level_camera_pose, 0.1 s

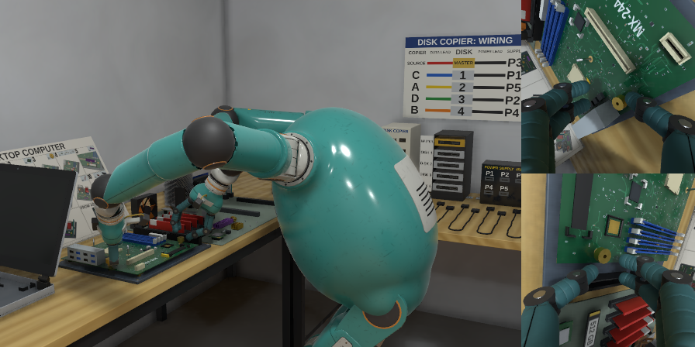R -209 453 1519, -57 81 13, -80 -58 17, 23, tips 0 -20 145, 12 20 147, -12 20 147. L -354 447 1346, -15 76 63, 17 65 -74, 39, tips 0 28 145, 12 -28 146, -12 -28 146. Base. Camera 500, 0 19 98, 100 1 0
R448613630443581513420442517023t500500500i500500500m500500500 L412612586485576563517565426039t500500500i500500500m500500500 B500500500

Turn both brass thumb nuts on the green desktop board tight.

R445613631444582513420442517024t500499500 L411612589486576563517565426040t500501500
